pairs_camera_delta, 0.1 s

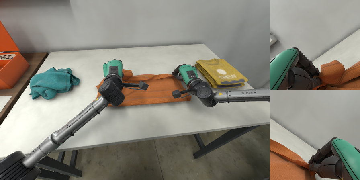R 210 -78 597, -12 0 99, -9 -100 -1, 0, tips 16 45 125, 22 55 127, 5 50 127, -13 47 122, -28 49 110. L -76 -79 545, -7 8 99, 9 99 -7, 0, tips 14 -36 126, 20 -49 125, 3 -49 126, -13 -47 121, -27 -49 109. Base. Head -4 36. Camera 422, 1 -67 -74

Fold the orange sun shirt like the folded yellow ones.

R: position x=+0 y=+0 z=+0 grip=+1 thumb thumb_x=+4 thumb_y=+37 thumb_z=-21 index index_x=-3 index_y=-26 index_z=-12 middle middle_x=+0 middle_y=-13 middle_z=-8 ring ring_x=+0 ring_y=+0 ring_z=+0 little little_x=+0 little_y=+0 little_z=+0 | L: position x=+1 y=+14 z=-3 rotation rx=+2.0 ry=-0.7 rz=+0.0 thumb thumb_x=+3 thumb_y=-23 thumb_z=-8 index index_x=+0 index_y=+9 index_z=-4 middle middle_x=+1 middle_y=+6 middle_z=-4 ring ring_x=+0 ring_y=+0 ring_z=+0 little little_x=+0 little_y=+0 little_z=+0
